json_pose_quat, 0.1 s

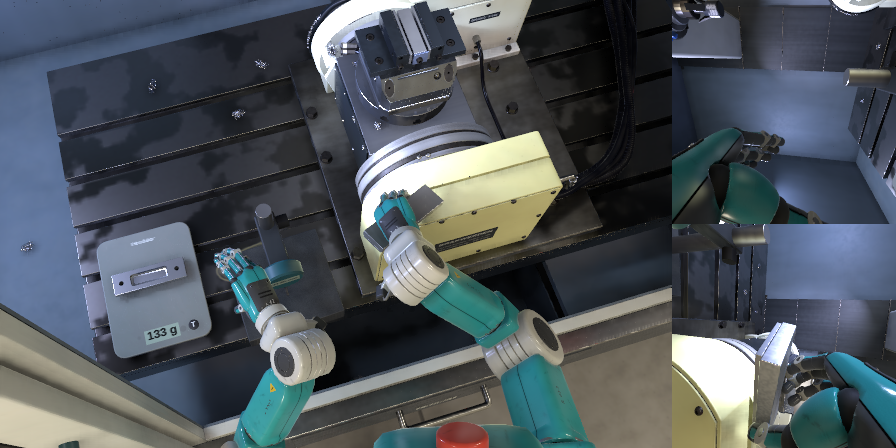R 445 -104 277, 31 -49 -81, 91 40 11, 32, tips 9 8 82, 16 50 83, 3 50 83, -8 45 80, -19 47 73. L 418 142 284, 47 54 -70, -86 11 -49, 63, tips 10 8 81, 14 -70 82, 3 -70 83, -8 -70 80, -18 -67 68. Camera 108 91 1200, 36 -11 -93, -28 -96 0
{"right": {"position": [0.445, -0.104, 0.277], "rotation": [0.280, 0.536, 0.788, -0.120], "gripper": 0.032, "thumb": [0.009, 0.008, 0.082], "index": [0.016, 0.050, 0.083], "middle": [0.003, 0.050, 0.083], "ring": [-0.008, 0.045, 0.080], "little": [-0.019, 0.047, 0.073]}, "left": {"position": [0.418, 0.142, 0.284], "rotation": [0.387, -0.667, 0.637, 0.021], "gripper": 0.063, "thumb": [0.010, 0.008, 0.081], "index": [0.014, -0.070, 0.082], "middle": [0.003, -0.070, 0.083], "ring": [-0.008, -0.070, 0.080], "little": [-0.018, -0.067, 0.068]}}

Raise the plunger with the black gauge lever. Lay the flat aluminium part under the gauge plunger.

{"right": {"position": [0.429, -0.067, 0.277], "rotation": [0.287, 0.501, 0.808, -0.112], "gripper": 0.017, "thumb": [0.012, 0.033, 0.075], "index": [0.014, 0.034, 0.079], "middle": [0.003, 0.042, 0.081], "ring": [-0.008, 0.046, 0.080]}, "left": {"position": [0.451, 0.167, 0.274], "rotation": [0.339, -0.671, 0.654, 0.083]}}
